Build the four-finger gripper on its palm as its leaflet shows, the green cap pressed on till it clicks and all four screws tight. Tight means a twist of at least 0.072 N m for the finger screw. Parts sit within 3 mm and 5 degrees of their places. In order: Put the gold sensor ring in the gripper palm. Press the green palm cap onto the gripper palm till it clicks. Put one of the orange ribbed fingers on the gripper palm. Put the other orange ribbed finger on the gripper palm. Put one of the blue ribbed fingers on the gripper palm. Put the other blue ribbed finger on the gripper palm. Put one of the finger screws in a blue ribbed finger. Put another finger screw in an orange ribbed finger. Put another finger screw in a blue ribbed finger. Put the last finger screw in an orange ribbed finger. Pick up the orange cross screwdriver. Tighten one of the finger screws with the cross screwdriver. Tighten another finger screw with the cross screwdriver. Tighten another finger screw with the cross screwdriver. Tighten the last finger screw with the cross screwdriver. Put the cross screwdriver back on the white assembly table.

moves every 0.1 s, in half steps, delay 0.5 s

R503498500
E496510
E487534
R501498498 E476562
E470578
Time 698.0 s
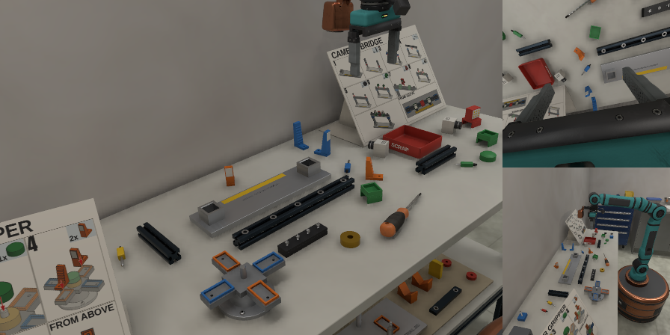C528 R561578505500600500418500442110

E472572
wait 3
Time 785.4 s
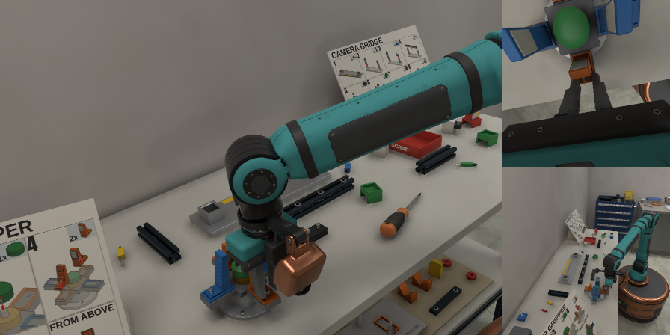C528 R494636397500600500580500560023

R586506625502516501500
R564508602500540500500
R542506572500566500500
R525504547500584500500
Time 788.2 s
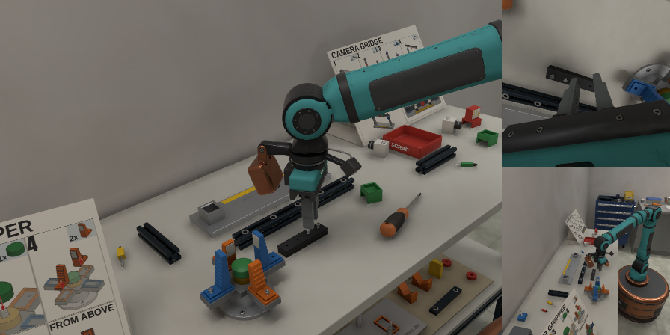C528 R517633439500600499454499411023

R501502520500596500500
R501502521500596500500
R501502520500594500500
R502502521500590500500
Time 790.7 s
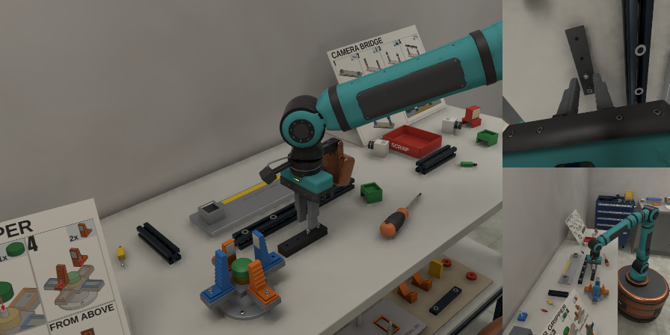C528 R516646453500600500440500580023

R503498500
hold
hold
hold
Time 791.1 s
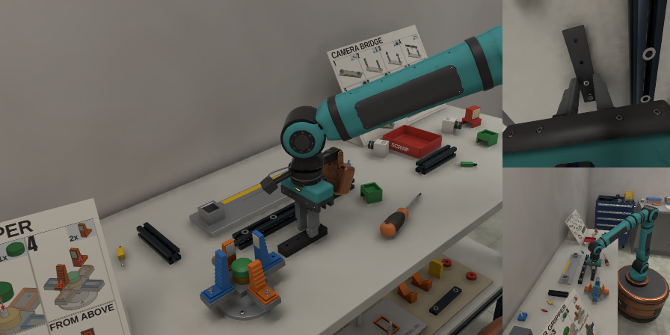C528 R516649453499600500440500580023

hold
R503494500
R503490500
R503486500
R503482500
R501478498
R501472498
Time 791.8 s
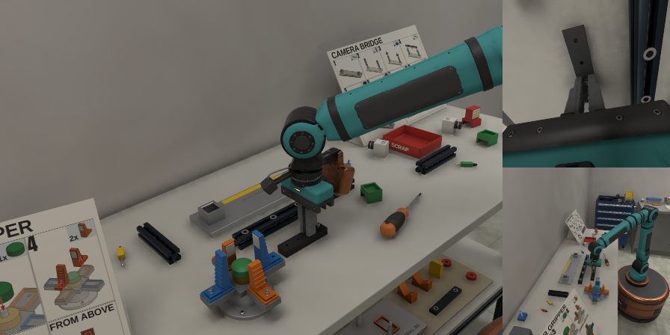C528 R516649453500600500440500580008

R500450497
R494426488
R477414458
R459418422
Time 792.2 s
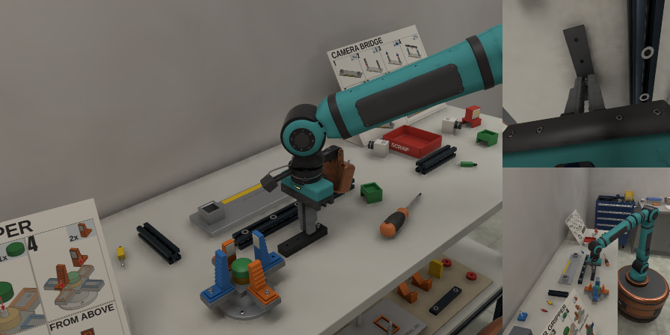C528 R516647453500600500440500580008

R439436392
R429458375
R429480377
R434502391
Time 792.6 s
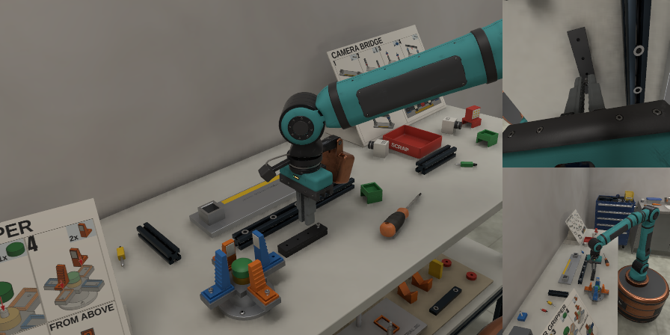C528 R515638451499600500440500580008

R447522418
R459536444
R477530470
R489518484500500500500
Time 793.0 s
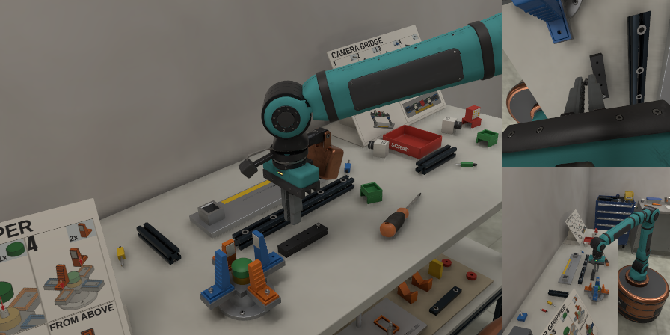C528 R505630434500600501440499580008

hold
R501500498
hold
hold
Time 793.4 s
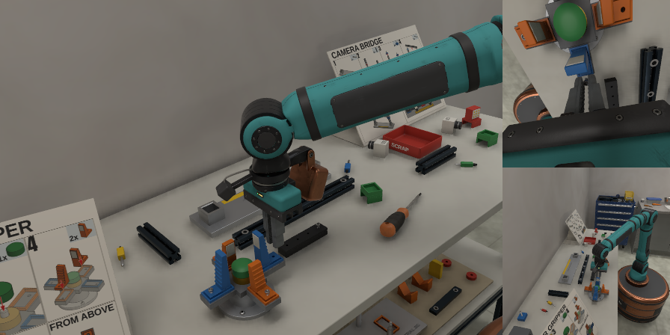C528 R497634423500600500440500580008

hold
R503500500
R502504501
R502506501
R502506501
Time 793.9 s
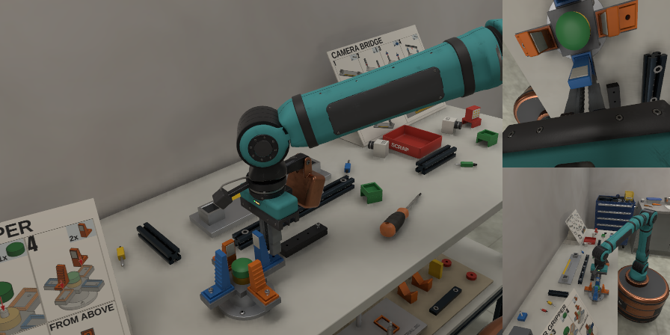C528 R497635422500600500440500580008

R503506500
R503506500
R503508500
R503508500
R503508500
R503506500
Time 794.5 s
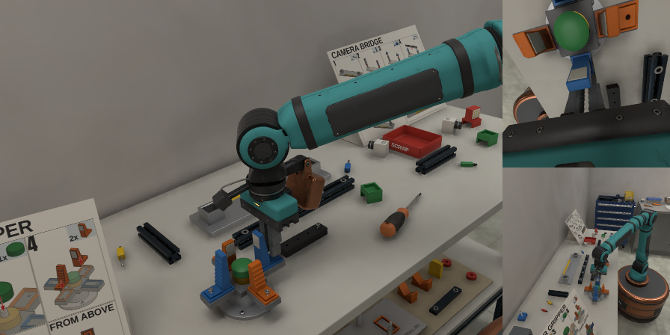C528 R497637422500600500440500580008

R503504500
hold
R503496500
hold
